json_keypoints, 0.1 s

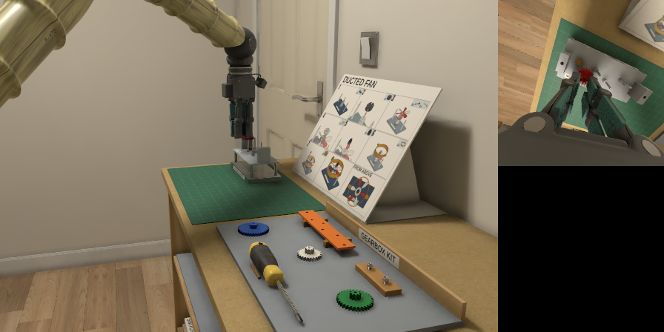R 930 -201 115, 0 0 -100, -59 -81 0, 15. Base. Camera -169 -917 360, 82 52 -25, 53 -85 -1
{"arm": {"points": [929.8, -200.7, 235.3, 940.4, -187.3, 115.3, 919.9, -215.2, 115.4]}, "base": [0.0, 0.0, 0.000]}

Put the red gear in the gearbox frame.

{"arm": {"points": [929.4, -200.1, 224.0, 938.4, -189.0, 103.9, 921.3, -212.3, 104.0]}, "base": [0.1, 0.0, 0.000]}
